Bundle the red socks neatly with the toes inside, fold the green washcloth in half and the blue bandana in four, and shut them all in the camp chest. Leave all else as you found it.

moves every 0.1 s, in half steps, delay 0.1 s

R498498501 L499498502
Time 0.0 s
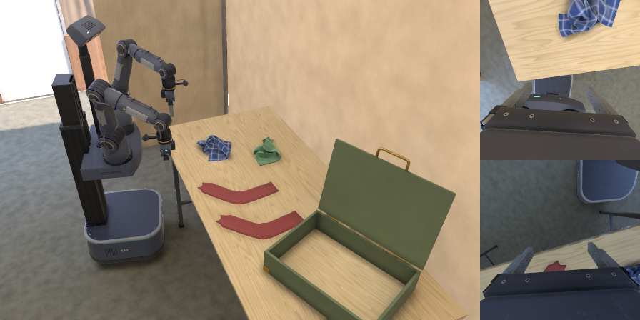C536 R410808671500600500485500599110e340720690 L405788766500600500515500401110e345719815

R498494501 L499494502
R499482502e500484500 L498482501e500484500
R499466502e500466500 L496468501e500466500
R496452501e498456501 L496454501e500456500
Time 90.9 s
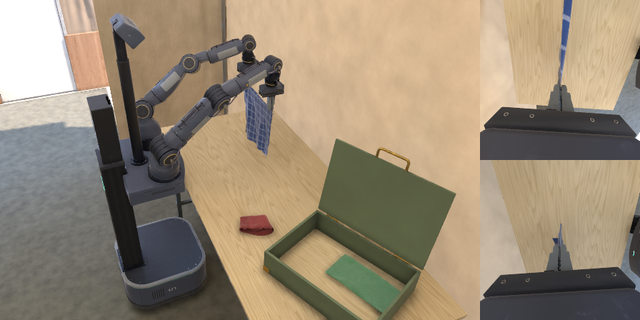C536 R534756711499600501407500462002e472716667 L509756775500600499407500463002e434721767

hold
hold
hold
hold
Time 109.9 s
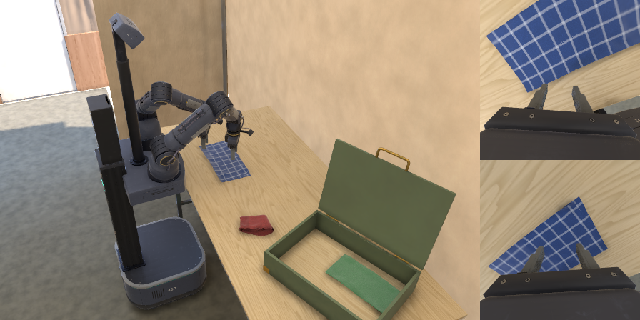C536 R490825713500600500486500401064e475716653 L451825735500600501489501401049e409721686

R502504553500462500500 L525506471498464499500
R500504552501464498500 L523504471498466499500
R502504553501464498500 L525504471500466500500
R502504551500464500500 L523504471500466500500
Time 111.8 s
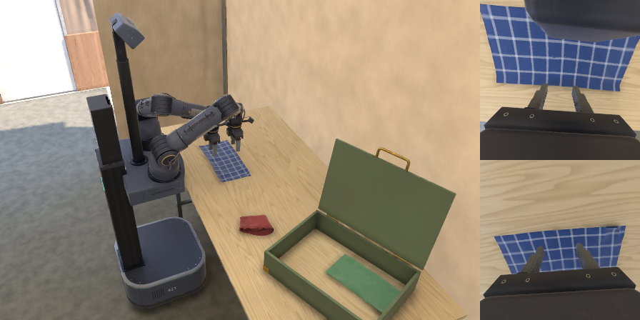C536 R491827734500600500536500407064e481728668 L462827723500600500537500407049e409731678

R498550504500496500500 L507550503500496500500
R498554504500496500500 L507554503501496498500
R497550503 L504548502e523534497
R497538501 L500538500500498500500
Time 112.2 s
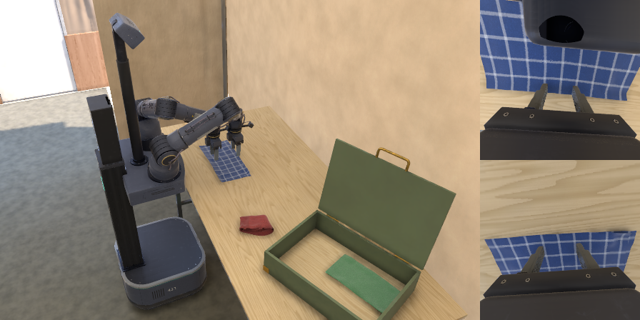C536 R491836735500600500539500408064e483733671 L463836723500600500539500408049e414736678

R497530501 L500532500
R497528501500500500489 L499528502500500500492
R499516502 L498516504
R498504504500500500479 L497504501500500500490
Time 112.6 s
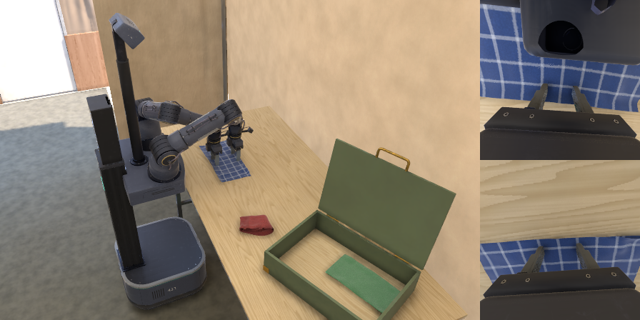C536 R491844735500600500539500408064e485737673 L464844723499600500540501408049e417741678

L497504503500500500490
R497504503500500500490 L496504505500500500490
R497504503500500500490 L496504505500500500490
R495504502500500500490 L496504505500500500490
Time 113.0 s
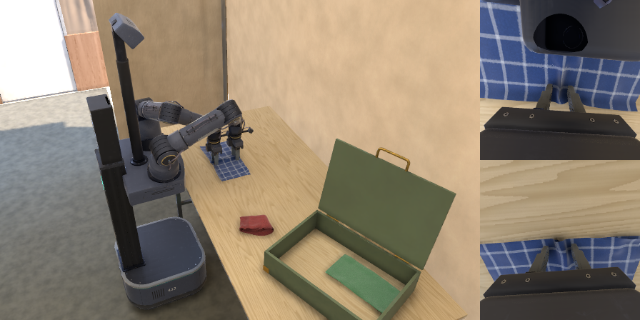C536 R491844736500600500539500408043e485738674 L464844724500600500539500408030e418741678

R495504502500500500490 L497504503500500500490
R495504502500498500490 L497504503500500500490
R497504503499498502490 L496504505
R497504503499500502490 L496504505500500500495
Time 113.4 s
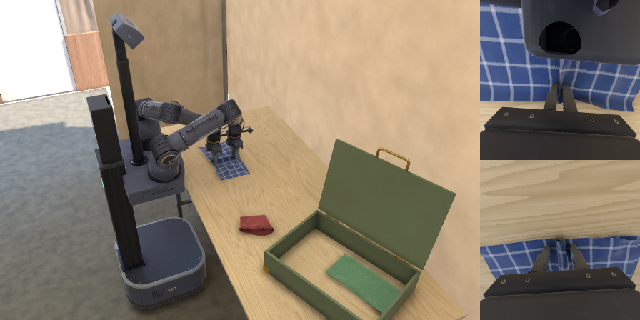C536 R491844736501600500540500408034e485737674 L464844724500600500539500408011e418741678

R497504503500500500490 L496504505500500500495
R495504502500500500490 L494504504
R495504502500500500490 L494502504
R497502501500500500490
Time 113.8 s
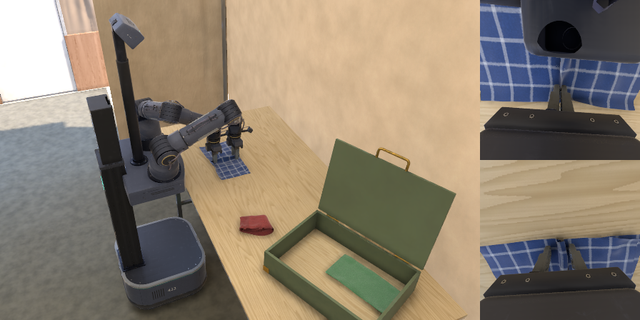C536 R491844737500600500540500408033e485738675 L463844725500600500539500408002e418741679

R497500501500500500490 L497500503
R496500500499500502490 L497498503
R496500500500500500490
R498500499500500500490
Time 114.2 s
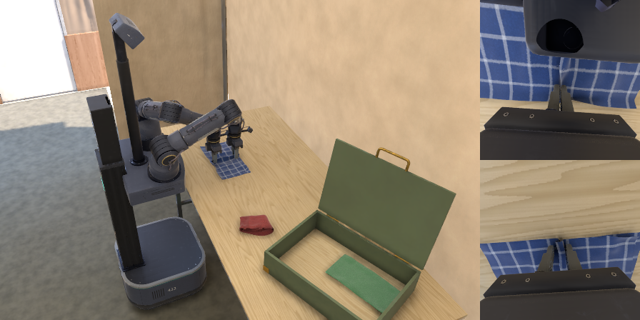C536 R491844737500600500539500408024e485738675 L463844725500600500539500408002e418741679

R498500499500500500490
R497500501500500500490
R496500500500498500493
R496500500500498500493
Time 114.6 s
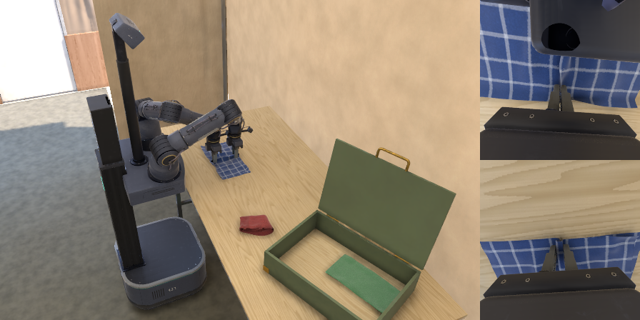C536 R491844737500600500539500408014e485738675 L463844725500600500539500408002e418741679

R498500499500500500494
R498500499500500500494
R497500501500500500495
R497498501
R497496501
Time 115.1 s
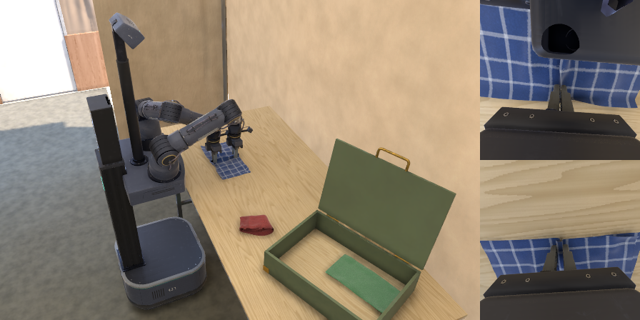C536 R491844737500600500540500408011e485738675 L463844725500600500539500408002e418741679

R497494501500500500510
R497494503
R495494507500500500505
R496496509
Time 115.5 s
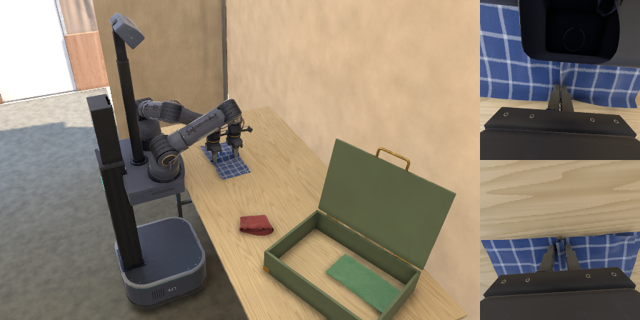C536 R490843737500600500540500408026e484737675 L463844725500600500539500408002e418741679

R494500508
R496506505
R497512501498500499491
hold
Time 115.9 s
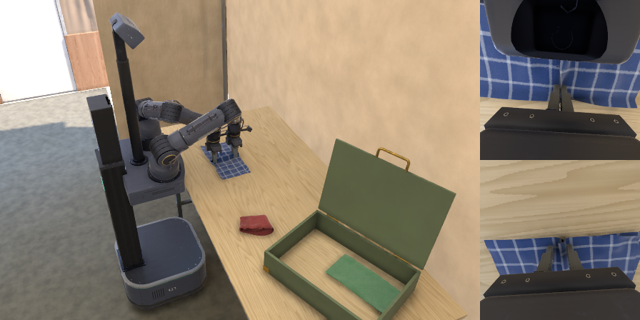C536 R490844738500600500540500408026e484738676 L463844725500600500539500408002e418741679

R499504497500500500490
R500504496500500500490
R500504496500500500492
R500504496500500500493
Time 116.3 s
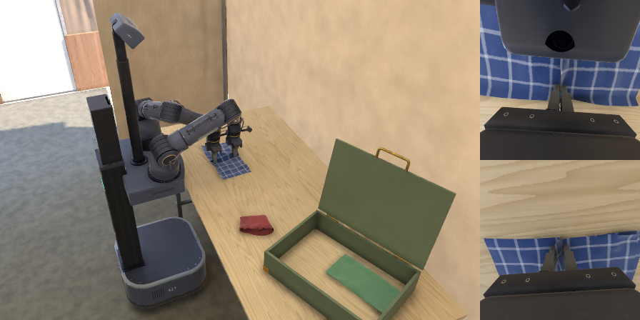C536 R490844738500600500540500408009e484738676 L463844725500600500539500408002e418741679

hold
R499504497500500500495
R499502497
R499500497
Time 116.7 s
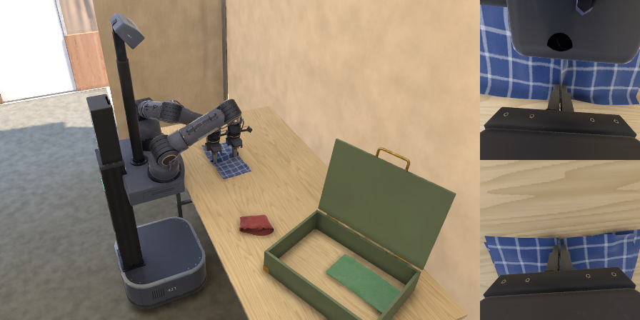C536 R490844738500600500540500408003e484738676 L463844725500600500539500408002e418741679

hold
R498498499
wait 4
R498478499500502500500 L498478499
R501454498 L500452500500502500500
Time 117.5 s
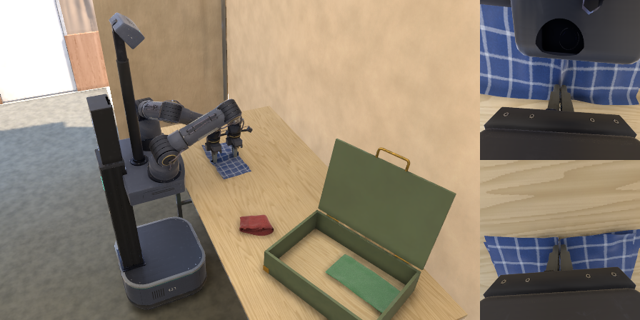C536 R490844737500600500540500408003e484738675 L463844725500600500539500408002e418741679

R503424497500506500500 L501424503500506500500
R506404496500508500500e485458468 L501404503500508500500e466456503
R507390494500512500500 L504392506500512500500
R510392491498516499500 L506392507502516501500
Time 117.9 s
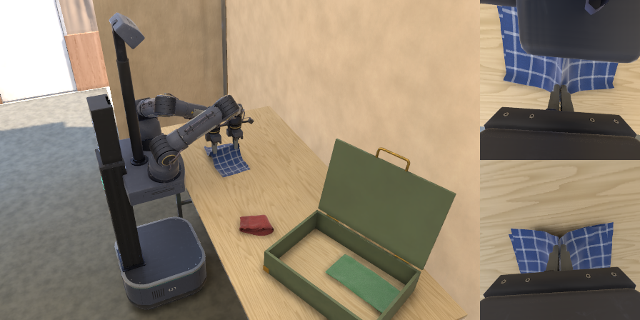C536 R491827737500600501536501407003e482730670 L464827726500600500535500406002e413733679

R515388491498520499500 L510390508500520500500
R516390487499524502500 L511390511500522500500
R520392483499528502500 L514392513500528500500
R524396480500532500500 L518394514500534500500
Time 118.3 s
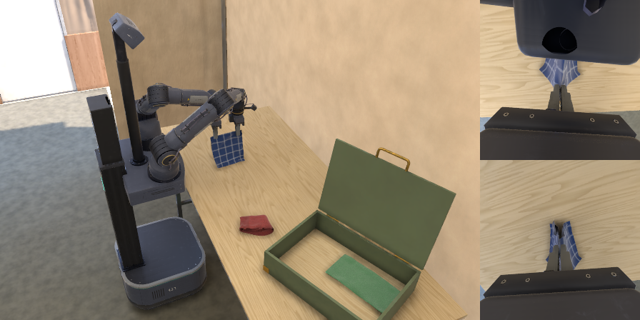C536 R495804734500600501521501402003e476720664 L466804728500600500521500402002e406722683

R525406478498536499500 L522404516500536500500
R525418478498538499500 L523420518502538501500
R525430478500538500500 L525432517500538500500
R523438477500538500500 L527440518500538500500
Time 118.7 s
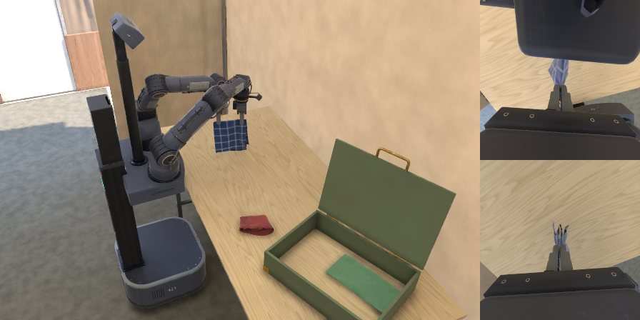C536 R501785730500600500494500400003e471713659 L471785731500600500494500400002e404713691

R521450476500538500500 L527450518500538500500
R520456478500540500500 L530456517500540500500
R516466478500538500500 L529466514500538500500
R516470478498538499500 L531470515500538500500
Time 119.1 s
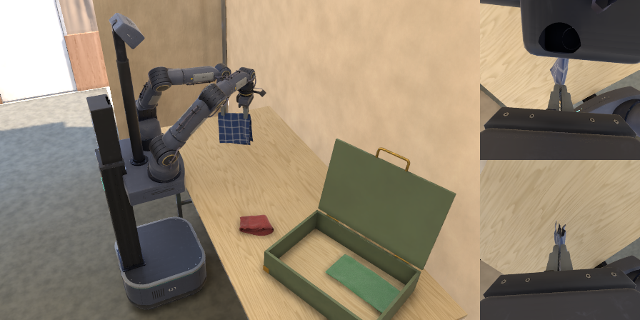C536 R505775725500600501467501406003e468710656 L477775734500600500467500406002e407709698

R516474478498538499500 L532474516500538500500
R513478479500538500500 L535478515500538500500
R512484481500538500500 L534484512499538497500
R510486480500536500500 L532488511499536497500
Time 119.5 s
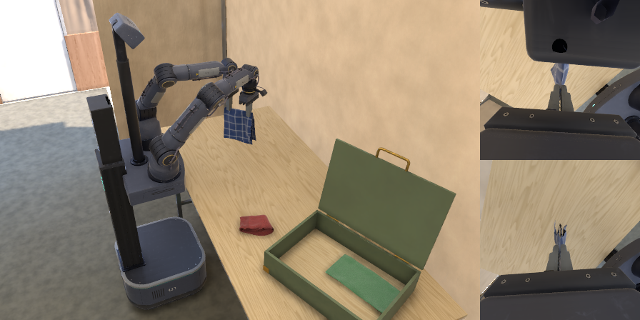C536 R509770720500600500442500418003e466708655 L485770737499600500442500419002e412708705

R508490486500528500500 L526490511500528500500
R505492489500522500500 L518492508500520500500
L509496504
L501498503501504498500
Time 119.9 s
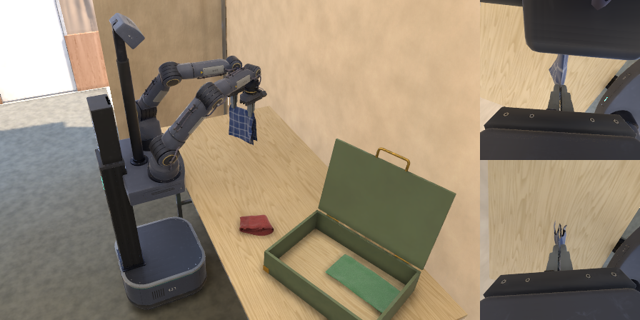C536 R511768717500600500428500431003e465707654 L490768739500600500428500431002e417708710

R497498501
hold
hold
hold
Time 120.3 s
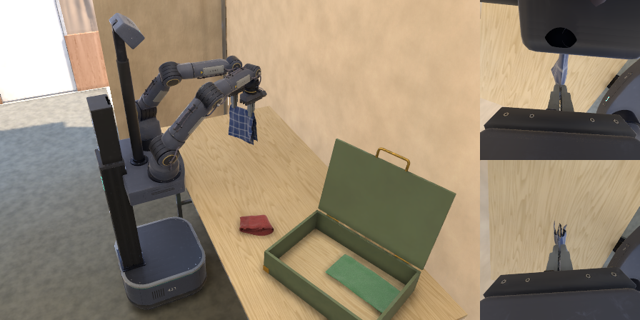C536 R511768717500600500428500431003e465707654 L490768739500600500427500432002e417708710

hold
hold
hold
hold
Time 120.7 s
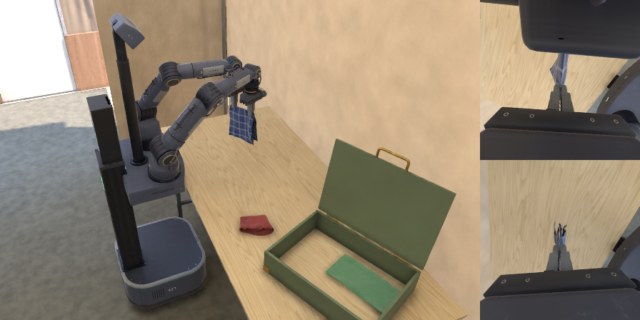C536 R511768717500600500428500431003e465707654 L490768739500600500427500432002e417708710

B500497500
B500492500
B500486499
B500480499
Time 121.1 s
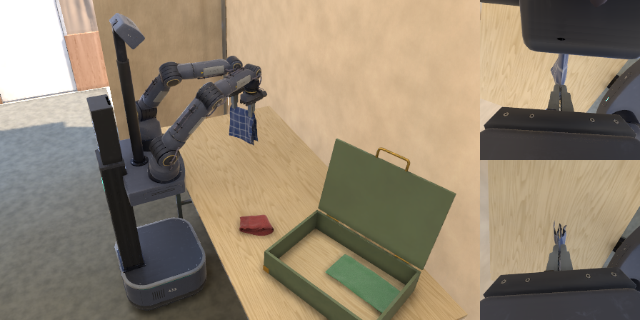C536 R512768716500600500428500431003e465707653 L491768738500600500427500431002e418708709

B500474499
B500468499
B500461499
B500456498
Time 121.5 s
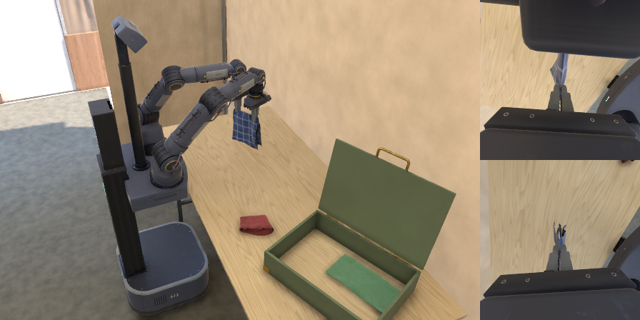C536 R516768705500600500427500431003e469707643 L496768727500600500427500432002e422708699

B499451498
B499446498
B500442498
B500438497
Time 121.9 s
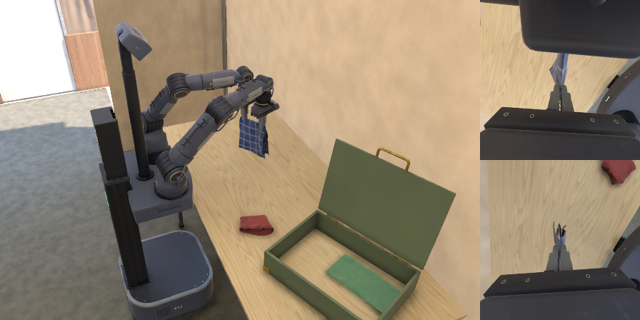C536 R524768684500600500427500432003e477707624 L504768706500600500427500432002e429708680

B500435497
B500432498
B500429498
B499427497
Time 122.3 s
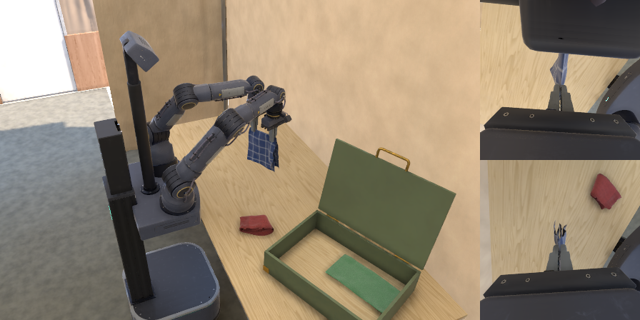C536 R535768657500600500427500432003e487707598 L515768680500600500426500433002e440708655

B499426497
B499423497
R500500496500502500500 B500424497
B500424497
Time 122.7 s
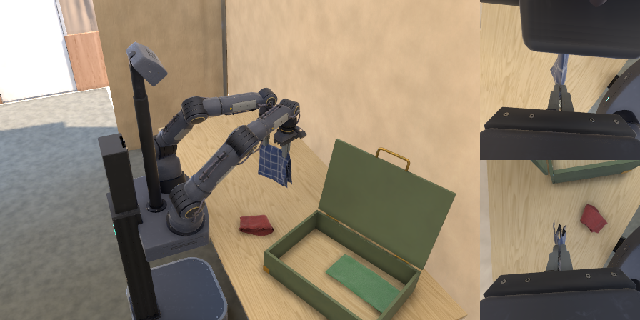C536 R547768627500600500426500433003e498707568 L527768649500600500425500433002e452708626

R497498501 B500425497
B499425497
B499426497
B499431497
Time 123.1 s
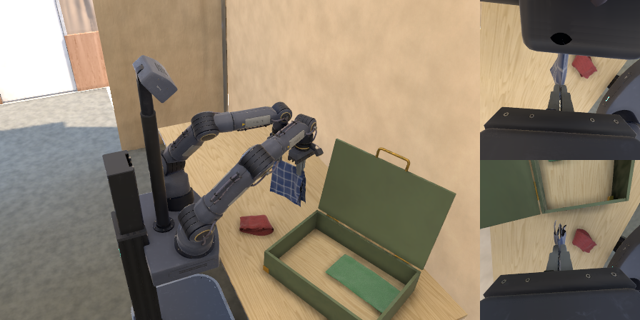C536 R559768596500600500425500434003e510707537 L539768618500600500425500434002e464708595

R496498505 B500432498
B500435498
B500439497
B500444497
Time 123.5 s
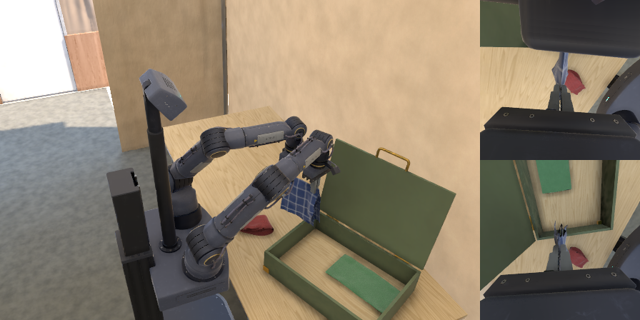C536 R569768568500600500424500435003e519707510 L550768591500600500424500435002e474708568

B500447498
B500451499
B500458499
B500463498
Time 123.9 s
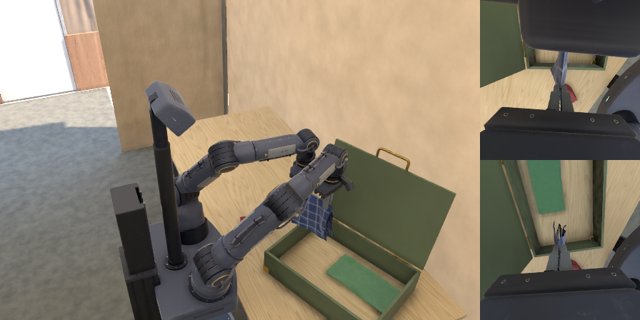C536 R577768547500600500424500435003e527707489 L557768570500600500424500435002e482708547

B499469498
B499475499
B500481500
B500487500
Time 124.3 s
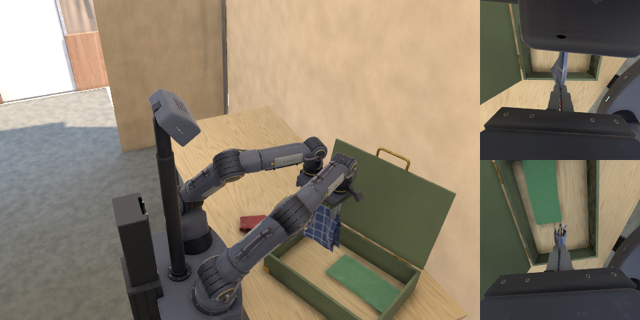C536 R581768535500600500424500435003e531707475 L562768558500600500424500435002e486708534

B500493500
hold
hold
hold
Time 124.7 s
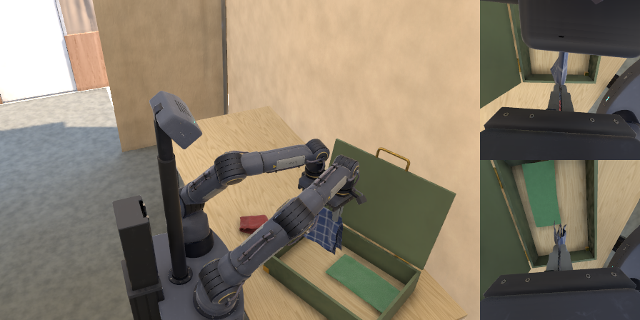C536 R582768533500600500424500435003e533707472 L563768556500600500424500435002e488708530

hold
hold
hold
hold
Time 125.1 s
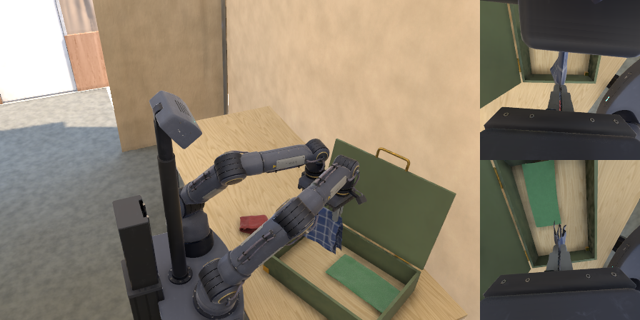C536 R582768533500600500424500435003e533707472 L563768556500600500424500435002e488708530

hold
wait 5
R499500504 L499500504
R510506519505498498500 L510504519505498498500
R526514539511498493500 L523510536511498493500
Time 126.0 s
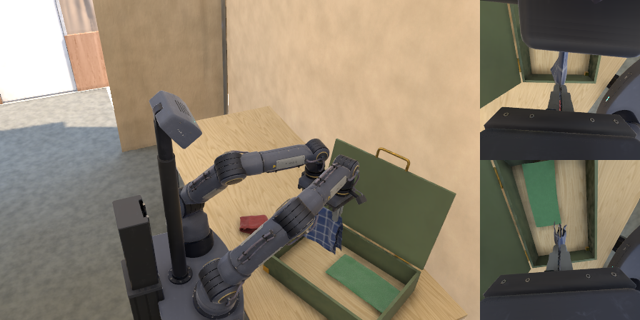C536 R582768533500600500424500435003e533707472 L563768556500600500424500435002e488708531

R546524561517496489500 L540516559517496489500
R558530581523494485500 L553522577522494487500
R562534588525494484500 L559526583524494485500e553548496
R562540586525494484500 L558532581524494485500e551552493
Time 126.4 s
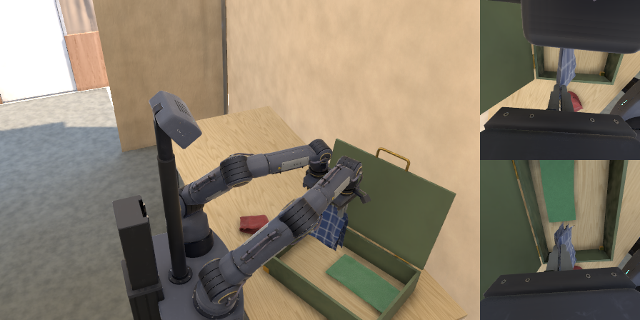C536 R591773545506599511426512434003e538712477 L571772567506599512426513434002e494712531

R554558575522496487500 L549550569519496488500e547548498
R545578559516498491500 L540572555514496490500e544546503
R529592538508498495500 L525590537
R515596518 L513596517
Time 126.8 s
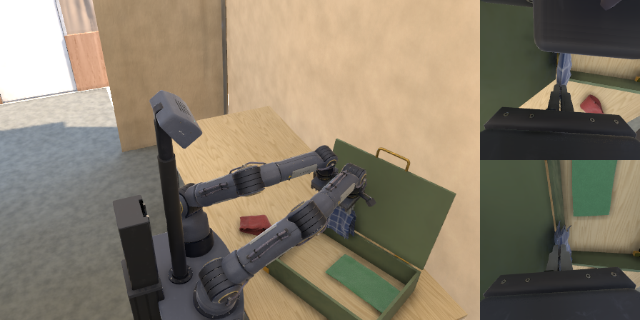C536 R603786560514596526430528434003e545722485 L582782582514596526430528434002e504723531

R489582494500500500500 L490582492497500501500
R468566471494500506500 L469566469494500504500
R451546453486500514500 L447546451487500512500
R441536447479500522500 L436538441479500522500
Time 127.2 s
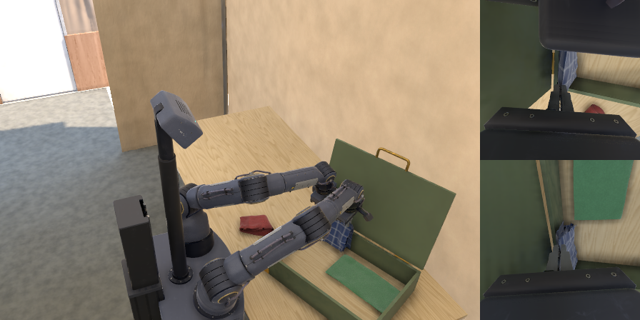C536 R602803560513596525430527434003e549726485 L581800582513596525430526433002e507728528

R436538441477498523500 L431542437476498525500
R436546441477498522500 L430552434477498522500
R440558442484500515500 L432564435484498515500
R443566447492500510500 L438572441493500508500
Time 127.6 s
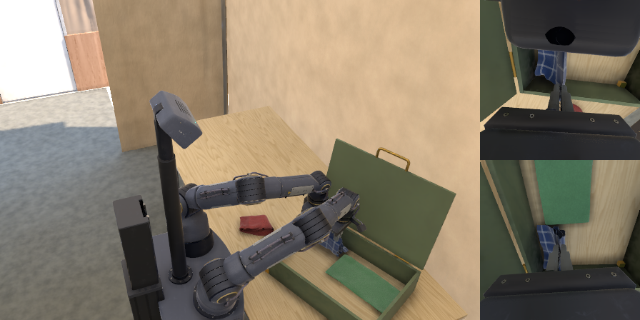C536 R590812548498599510428506431003e549726482 L568810569498599510428505430002e504727525

R447570451 L444576448
R454568456 L449572454
R462558465 L458564463
R469546474 L468554471e497514484
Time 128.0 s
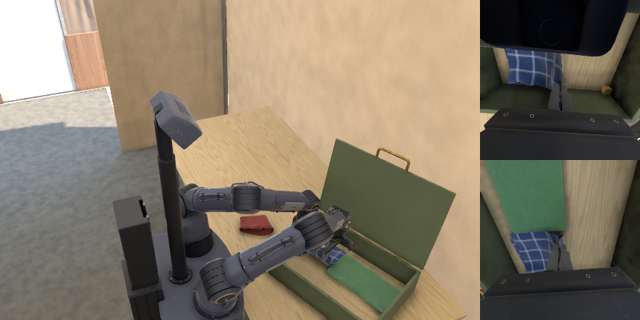C536 R579827538494600507428500430003e549726477 L556826557494600507428501430002e500730517

R477540481 L474546478
R480534484498500499523 L478540484499500502524
R488520491 L486522491
L492508497
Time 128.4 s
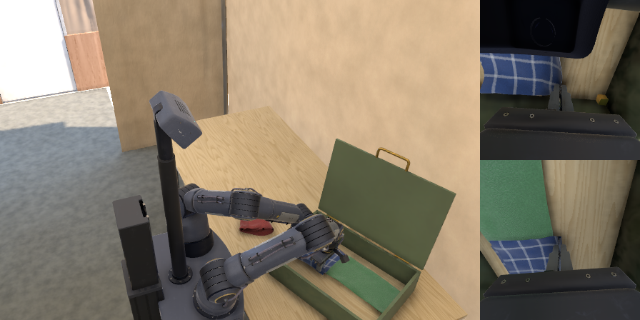C536 R574836533494600507428500430003e550727476 L551836552494600507428500430002e499733513

hold
hold
hold
hold
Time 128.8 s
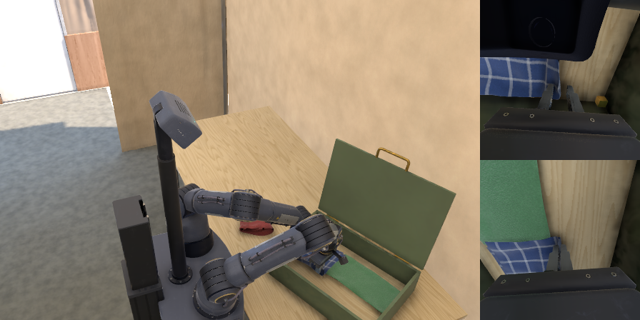C536 R574837533494600506428500430007e550727477 L550837552493600507428500430026e500734513

hold
R496496499 L498498499
R490490492 L492490493
R484484486 L484484486
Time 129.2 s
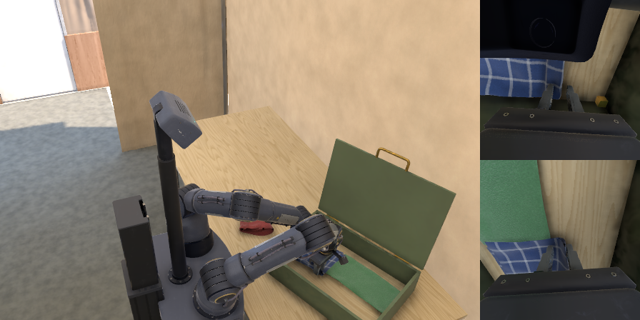C536 R574837532494600506428500430026e550727477 L550837552493600507428500430026e500734513

R479490482 L477492481
R479504482 L477506481
R482516485 L480516484
R484516490 L486516491
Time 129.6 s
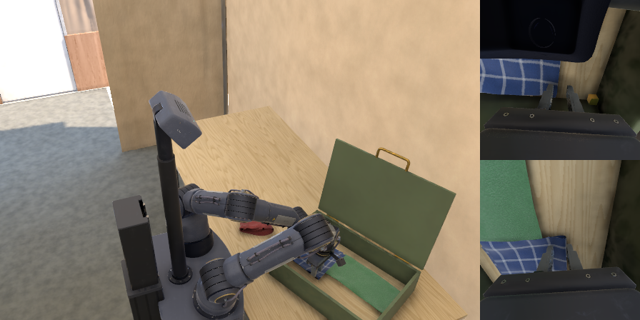C536 R570836529494600506428500430026e549724474 L546836548493600507428500430026e496732511

R489492494 L491492495
R494462498 L494462498
R497432501 L498432499
R501414504 L501414503
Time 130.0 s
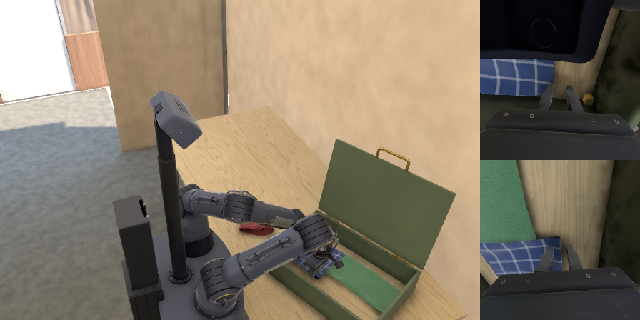C536 R568835527494600506428500430026e547722473 L545835546493600507428500430026e494731509

R504402506 L504402506
R508396507 L507396511
R516400504 L505400515500500500500
R525408496 L506410519
